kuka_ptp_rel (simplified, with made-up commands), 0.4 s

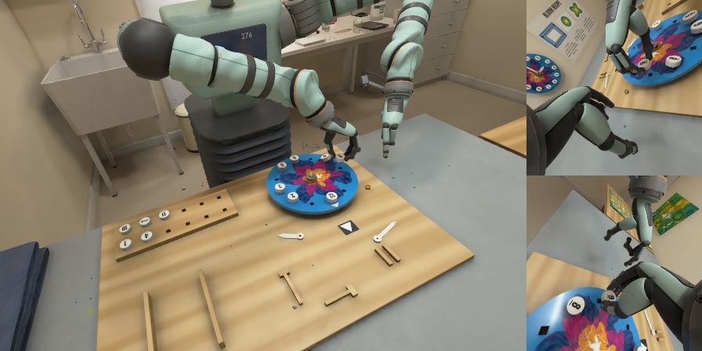R joints 109 27 -100 98 78 -41 62, 457 122 77, -1 -1 -100, 51 86 -1, 16, tips 13 24 104, 17 53 105, 4 54 105. L joints 104 85 -113 121 79 -28 36, 480 238 79, 0 0 -100, -77 64 0, 48, tips 13 2 103, 12 -80 105, 5 -37 62. Torso joints 200. Base. Camera 915 -239 480, -74 25 -62, 40 91 -10

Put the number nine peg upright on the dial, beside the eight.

R: PTP_REL {A1 -1.72, A2 -1.23, A3 -0.16, A4 -1.31, A5 -1.79, A6 0.79, A7 -0.62}
R: GRIP(1.6)
R: SET_thumb({thumb_x -0.2, thumb_y -5.0, thumb_z 2.2})
R: SET_index({index_x 0.3, index_y 2.3, index_z 1.7})
R: SET_middle({middle_x 0.3, middle_y 0.6, middle_z 1.0})
L: PTP_REL {A1 -0.03, A2 0.11, A3 -0.04, A4 0.00, A5 0.06, A6 0.12, A7 -0.20}
L: GRIP(47.8)
